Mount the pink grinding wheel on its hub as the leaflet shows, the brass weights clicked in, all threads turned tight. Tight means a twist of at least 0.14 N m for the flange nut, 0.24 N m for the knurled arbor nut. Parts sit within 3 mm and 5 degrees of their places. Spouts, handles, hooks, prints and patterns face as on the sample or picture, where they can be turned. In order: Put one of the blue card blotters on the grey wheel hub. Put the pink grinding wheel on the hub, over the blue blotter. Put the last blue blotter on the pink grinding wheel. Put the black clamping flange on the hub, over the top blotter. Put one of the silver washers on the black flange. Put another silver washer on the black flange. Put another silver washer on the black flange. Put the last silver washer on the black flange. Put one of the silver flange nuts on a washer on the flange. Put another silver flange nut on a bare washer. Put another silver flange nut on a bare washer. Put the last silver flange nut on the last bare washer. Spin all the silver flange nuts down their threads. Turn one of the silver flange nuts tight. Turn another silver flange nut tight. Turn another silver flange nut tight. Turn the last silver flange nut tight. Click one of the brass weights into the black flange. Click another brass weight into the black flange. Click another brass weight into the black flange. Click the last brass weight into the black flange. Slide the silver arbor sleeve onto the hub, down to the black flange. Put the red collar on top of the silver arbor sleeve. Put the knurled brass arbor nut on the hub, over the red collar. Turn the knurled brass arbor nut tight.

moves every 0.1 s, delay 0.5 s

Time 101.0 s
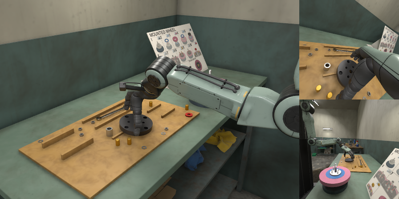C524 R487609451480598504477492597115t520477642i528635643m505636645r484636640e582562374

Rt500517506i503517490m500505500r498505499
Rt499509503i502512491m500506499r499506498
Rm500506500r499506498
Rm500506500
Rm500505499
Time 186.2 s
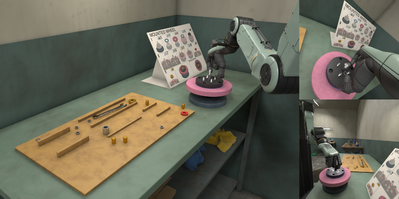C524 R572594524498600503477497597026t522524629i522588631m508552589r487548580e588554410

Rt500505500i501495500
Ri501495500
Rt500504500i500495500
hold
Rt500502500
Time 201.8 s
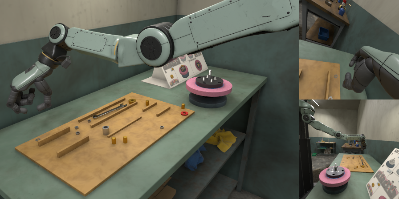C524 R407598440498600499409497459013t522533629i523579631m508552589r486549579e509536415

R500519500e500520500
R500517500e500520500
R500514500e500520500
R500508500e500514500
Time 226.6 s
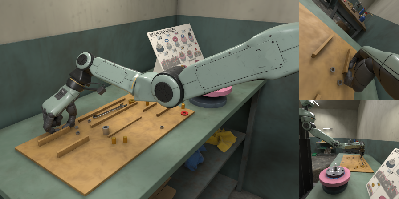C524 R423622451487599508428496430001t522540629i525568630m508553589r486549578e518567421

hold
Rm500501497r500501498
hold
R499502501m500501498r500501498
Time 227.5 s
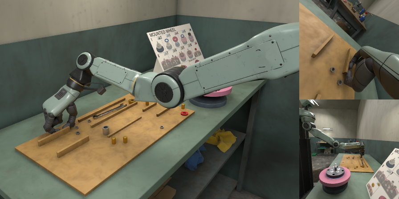C524 R423622451487599508428496430001t522541629i525568630m508553579r486550570e518567421

hold
hold
R500500500
hold
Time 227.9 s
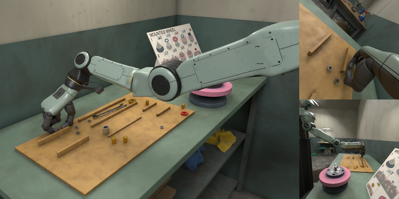C524 R421622452487599508429496430001t522541629i525568630m508554578r486551569e516563422

hold
hold
Rt500502499i500498499
Rt500501500i500499500
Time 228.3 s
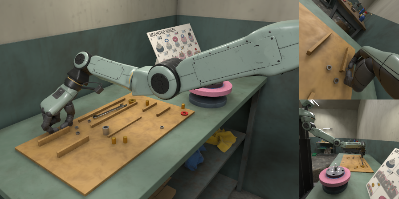C524 R420622452487599508429496430001t522541629i525568630m508554578r486551569e516562423

Rt500499500i500501500
hold
Rt500498500i500502500
Rt500498500i500502500
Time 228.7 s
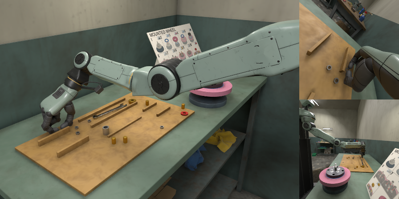C524 R420622452487599508429496430001t522541629i525568631m508554578r486551569e516562423

Rt500495500i499506500
Rt500491500i498511500m500499505r500499504
Rt500493500m500500507r500499506
Rt500497500i499505500m500500507r500499507
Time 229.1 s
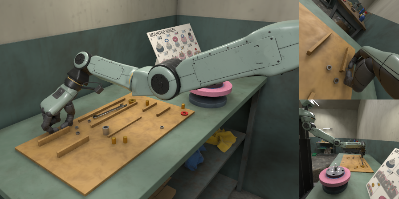C524 R420622452487599508429496430002t522540629i525568630m508554578r486551569e516562423

Rm499500506r500499506
Rt500502500m499499505r500499505
Ri500498500
Rt500503499i500496499m500500498r500500498
Rt500503499m501500496
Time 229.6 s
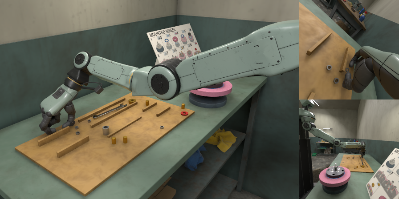C524 R420622452487599508429496430014t522532629i523578630m508553582r487550572e516562423

Rt500500501i500501500m500500501r500500501
Rt500499501m500500503
hold
R500497500
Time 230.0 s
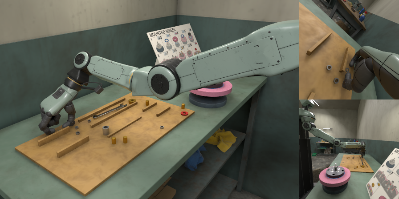C524 R420622452487599508429496430014t522533629i523579630m508552588r487548579e516562423

R499495501t500499500
R499494501m500500501
R500494500
hold
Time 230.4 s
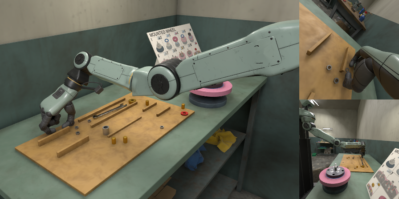C524 R420622452487599508429496430011t522534629i523578630m508552588r487548579e516562423

hold
hold
hold
R500495500499502499500
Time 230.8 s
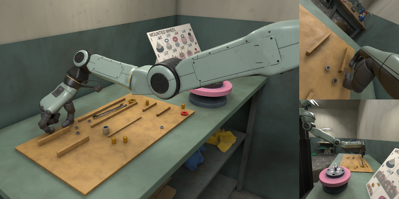C524 R420620453487599508429496430012t522534629i523579630m508552589r487548580e515561423

R500491501498504498500
R499490502497507497500
R498492503496511496500
R498495504495513495500
R499498503495512496500
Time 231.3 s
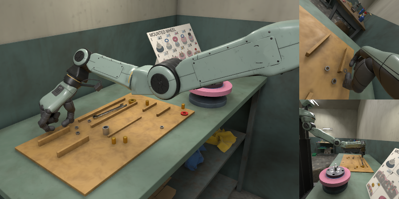C524 R420619453487599508429496430013t522533629i523579630m508552590r487548580e516562423

R499503503497509497500
R499507502498506498500
R500505500
hold
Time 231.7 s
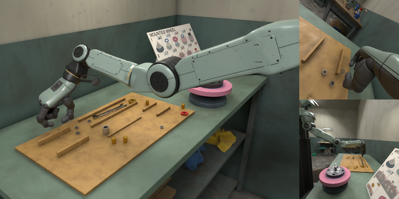C524 R420615453492600504421497439013t522533629i523579630m508552590r487548580e515560423

hold
hold
hold
hold
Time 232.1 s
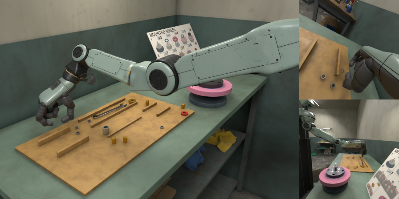C524 R420616454498600499413498451013t522533629i523579630m508552590r487548580e514559424

hold
R501502499
R503506497
R505510496
R505512496
R503509497
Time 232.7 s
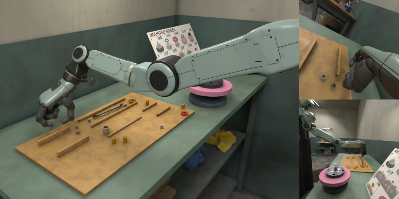C524 R420617454498600499413498451013t522533629i523579630m508552590r487548580e515560423

R501506499
R499502500
hold
R500501500
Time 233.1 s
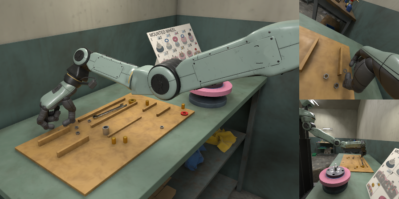C524 R421619453498600499413498451013t522533629i523579630m508552590r487548580e516563422

hold
hold
Rt500503500i500497500
Rt500505500i500496500
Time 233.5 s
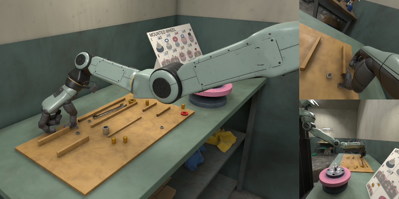C524 R422622452498600499413498451013t522533629i523579630m508552590r487548580e517564422

Ri500496500
Ri500496500
Ri500496500
Rt500501500i500496500
Rt500502500i500496500
Rt500503500i500496500
Rt500503500i500496500
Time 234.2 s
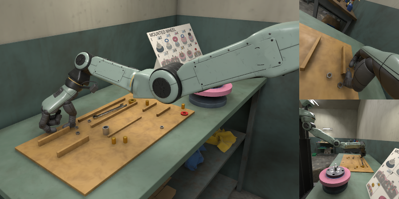C524 R422622452498600499413498451007t522537628i524576630m508552590r487548580e517564422

Rt500504501i500496501
Rt500499500i500500501
Rt500501499i500499499m500500498r500500499
Rt501503498i501498498m500499496r500500496
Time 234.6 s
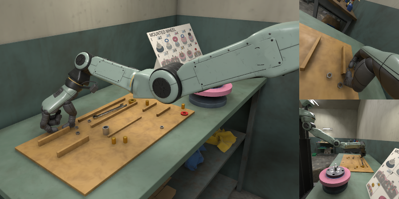C524 R422622452498600499413498451003t522539628i524571630m508552590r487548580e517564422

Rt501505498i501496498
Rm500500496r500500496
Rt500504499i500496499m500500496r500500497
Rm500500496r500500497
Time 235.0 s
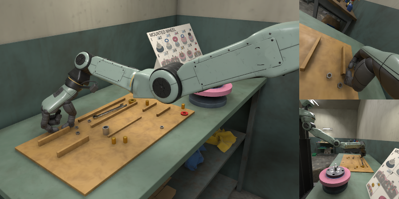C524 R422622452498600499413498451001t522541629i524569631m508552590r487548580e517564422

Rm500500496r500501497
hold
Rm500501497r500501497
hold
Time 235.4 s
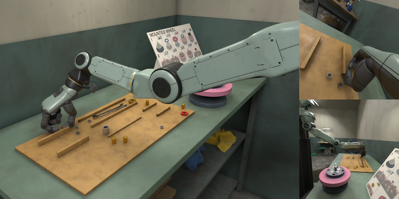C524 R422622452498600499413498451000t522541629i525569630m508551586r487548576e517564422

hold
R500500500m500501499r500501499
R500494500e500494500
R500486500e500485500
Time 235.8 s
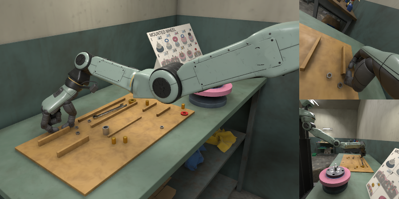C524 R422622452498600499413498451000t522541629i524568631m508552580r487549572e517564422

R500479500t500503499i500497499m500500501r500500501e500479500
R500475500m500500502r500499502e500478500
R500474500m500499503r500499503e500479500
R500477500e500480500
R500479500e500480500
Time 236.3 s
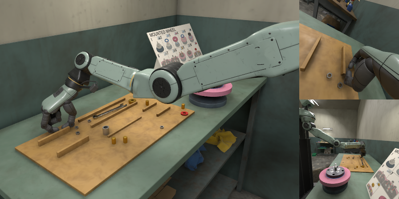C524 R422621452498600499413498451001t522541629i524568631m508553578r487551569e517564422

R500480500e500480501
R500481500e500480501
R500482500e500481500
R500482500e500482500
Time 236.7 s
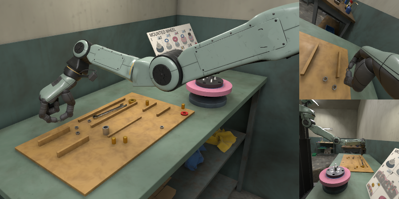C524 R422610452498600499413498451001t522541629i524568631m508553580r487550571e517554422

R500482500e501482500
R500484500e501481500
R500489500e500482500
R500495500e500490500
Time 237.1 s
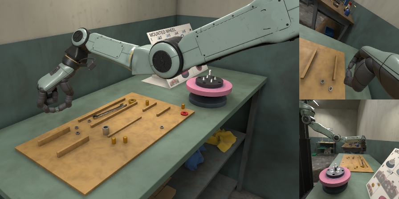C524 R422602452498600499413498451000t522541629i524568631m508552581r487550572e517545422

hold
hold
hold
hold
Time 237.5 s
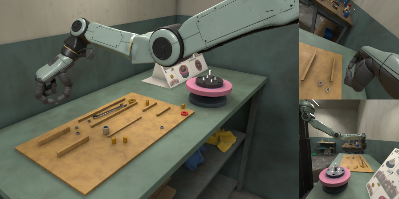C524 R421594452498600499413498451000t522541629i524568631m508552581r487550572e517537422

R507499503499504500500
R513499506499508500500
R520499508500512500500
R525498510500515500500
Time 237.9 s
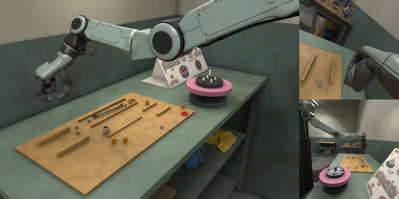C524 R421593452498600499413498451000t522541629i524568631m508552581r487550572e517534422

R528499512500517500500i501497498
R529499512500518500500t501504498i501496497
R529499513500518499500i501495497m500501499r500500499
R529499513500518499500t501505498i501495498m500501498r500501498
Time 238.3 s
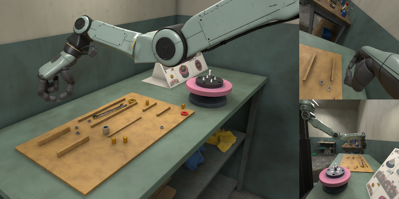C524 R423592453498600499411497455000t522541629i524568631m508552581r487550572e520539421

R529498512500518499500t500505498
R529499512500517499500m500500498r500501498
R528499513500517499500
R529499513500518499500
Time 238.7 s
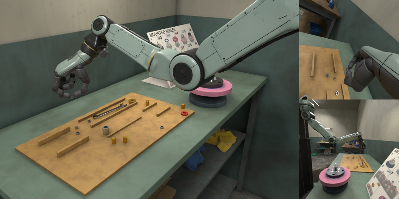C524 R436592459497600500402497481000t522541629i525568631m508552581r487550572e532555417

R529498513500518499500
R529498512500518499500
R529499513500518499500
R529499513500517499500
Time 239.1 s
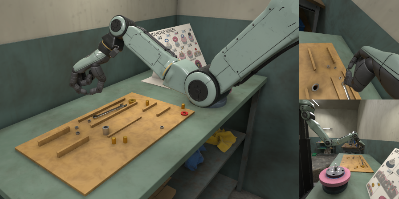C524 R448591464497600500400497506001t522541629i525568631m508553579r486551571e541564413

R528499512500517499500
R528498512500518499500
R528498512500518499500
R529499513500518499500
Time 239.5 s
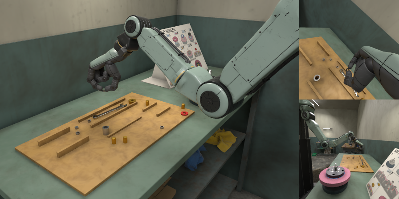C524 R462590470498600501407498536001t522541629i525568631m508553578r486551570e549570409

R529499513500518499500
R529498513500518500500
R529499512500517499500
R528499512500517499500
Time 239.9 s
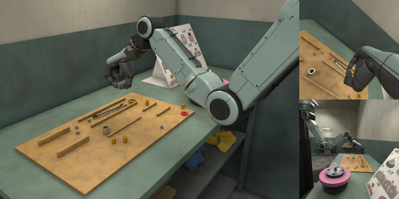C524 R474590475498600501418498558001t522541629i525568631m508553578r486551570e555573406

R528498513500518499500
R528498513500518499500
R529499513500518499500
R529499513500518499500
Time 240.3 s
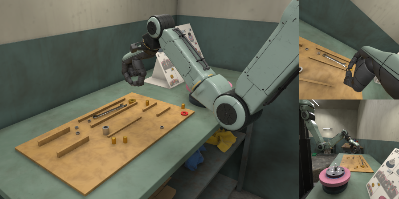C524 R486589481498600501438498578001t522541629i525568631m508553578r486551570e559576404

R529498512500518499500
R528498512500518499500
R528498513500518499500
R528498513500517500500
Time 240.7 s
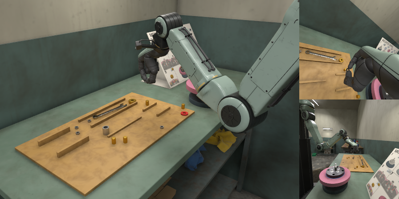C524 R499588486499600501461499592001t522541629i525568631m508553578r486551570e562577403

R529499513500517500500
R529499513500518499500
R529498512500518499500
R528498512500518499500
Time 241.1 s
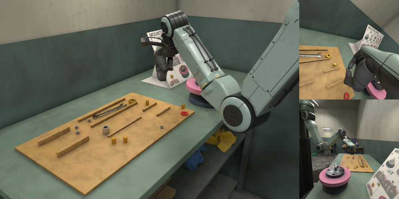C524 R514587493500600501492499600001t522541629i525568631m508553578r486551570e564577404

R529498513500518499500i500496498
R529498513500518499500
R529499513500518499500m500500501
R529498513500518500500
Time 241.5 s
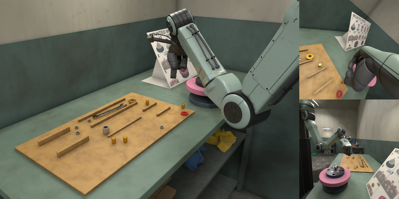C524 R527587499500600501520500598001t522541629i525568631m508553578r486551570e565576407

R528498513500518500500t501504498r500500501
R528499512500518499500i501497498m500500501r500499501
R529500512500518499500m500500502r500499502
R529502512500517500500r500499502
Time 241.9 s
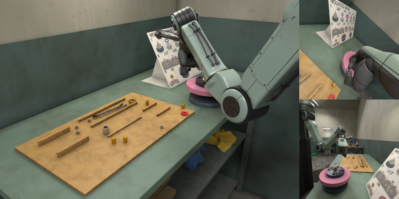C524 R540586504500600500546500589001t522541629i524568631m508553578r486551570e565574411

R529504513500517500500t500503499m500500502
R528507512500517500500
R520510509500513499500
R511512505500507499500
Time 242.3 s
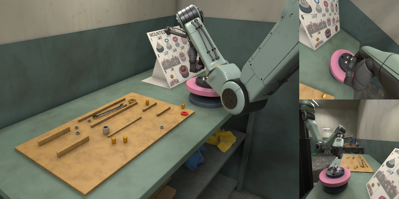C524 R553585510500600500569500572001t522541629i524568631m508553579r486551570e566572418

R504507502500503500500
R501502500
hold
hold
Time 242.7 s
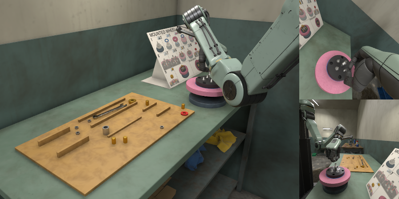C524 R564587515500600500584500554001t522541629i525568631m508553581r487550572e569568424

hold
hold
hold
hold
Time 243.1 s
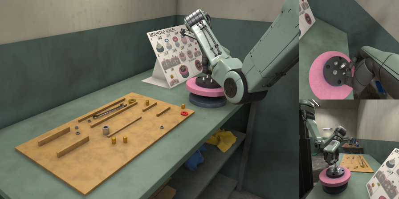C524 R569591517500600500589500545001t522541629i525568631m508553582r487550572e569568425

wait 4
R500504500
R501509499
R501512499
R501512499501500499500
R501509499
R500507500500500500500
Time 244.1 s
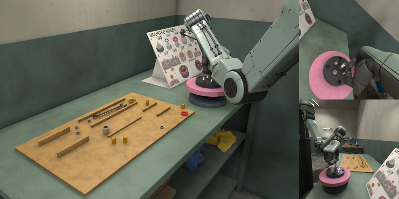C524 R569591517500600500589500545001t522541629i525568631m508553582r487550572e569568425

R500507500
R500508500
hold
R500501500
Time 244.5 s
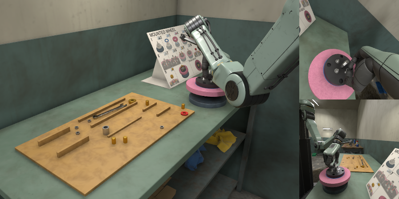C524 R570596517501600500589499545001t522541629i525568631m508553582r487550572e570569423

hold
hold
Rt500502499i500499499
Rt500501500i500499500
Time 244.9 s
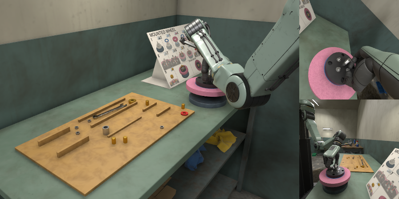C524 R569599517500600500589500545001t522541629i525568631m508553582r487550572e570570422

Rt500499500i500501500
hold
Rt500498500i500502500
Rt500496500i499506500m500500503r500499503
Rt500494500i499508500m500499505r500499505
Rt500496500m500500506r500499506
